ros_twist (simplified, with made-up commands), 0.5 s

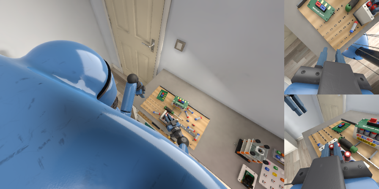R 384 35 88, 47 81 -34, 86 -50 0, 17. L 378 294 156, 20 -25 -95, -79 -61 0, 30. Base. Camera 79 43 874, 36 32 -88, 66 -75 0

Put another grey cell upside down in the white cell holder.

right_twist: {linear: {x: 0.002, y: -0.009, z: 0.022}, angular: {x: 0.00, y: 0.03, z: -0.02}}
right_gripper: {position: 0.032}
left_twist: {linear: {x: 0.000, y: 0.000, z: 0.000}, angular: {x: 0.00, y: 0.00, z: 0.00}}
left_gripper: {position: 0.030}
cmd_vel: {linear: {x: 0.000, y: 0.000}, angular: {z: 0.000}}
